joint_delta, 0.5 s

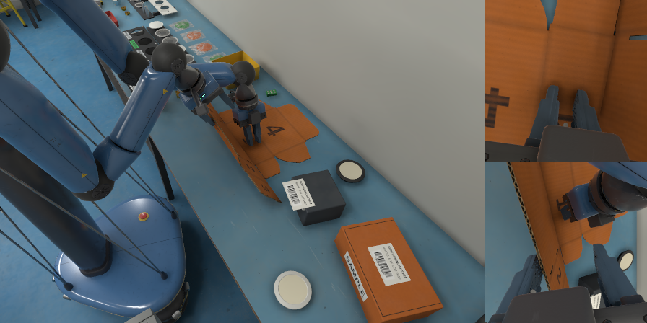R joints -30 2 131 -8 -104 -78, 450 -36 993, 48 12 -87, 85 21 49, 61. L joints -18 21 75 17 -85 -59, 561 -4 819, 9 -33 -94, -97 -23 -1, 20. Torso joints 695. Base. Camera 344 -687 1578, 16 61 -77, 97 -25 0

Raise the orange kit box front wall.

R474404537483579528499 L498498488502508500501 T499 B500500500
